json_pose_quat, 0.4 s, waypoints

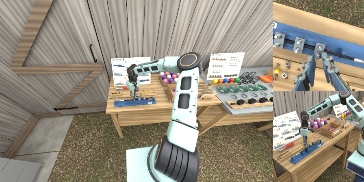R 545 90 82, 1 1 -100, -50 87 0, 18. Base. Camera 0 126 725, 68 -8 -73, -12 -99 0
{"arm": {"position": [0.545, 0.090, 0.082], "rotation": [0.004, -0.258, 0.966, 0.002], "gripper": 0.018}, "base": [0.000, 0.000, 0.000]}

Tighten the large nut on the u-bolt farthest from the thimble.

{"arm": {"position": [0.542, 0.092, 0.083], "rotation": [0.003, -0.465, 0.885, 0.000], "gripper": 0.009}}
